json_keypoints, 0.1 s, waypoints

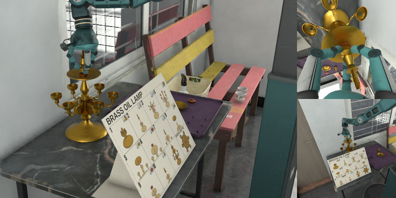R 551 271 270, 22 -16 -96, 80 -54 27, 25, tips 0 -21 152, 18 10 152, -17 10 152. Base. Camera -355 1245 718, 49 -77 -40, -84 -55 3
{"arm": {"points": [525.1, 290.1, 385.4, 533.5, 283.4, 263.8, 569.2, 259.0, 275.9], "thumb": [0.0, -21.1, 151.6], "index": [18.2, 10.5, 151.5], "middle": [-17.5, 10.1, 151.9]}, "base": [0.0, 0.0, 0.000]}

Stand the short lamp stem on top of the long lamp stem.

{"arm": {"points": [544.1, 303.3, 385.5, 547.9, 285.7, 265.8, 554.6, 256.9, 274.2], "thumb": [0.0, -8.9, 145.9], "index": [3.6, 1.7, 143.9], "middle": [-1.9, 1.4, 143.5]}, "base": [-0.5, 0.0, 0.000]}
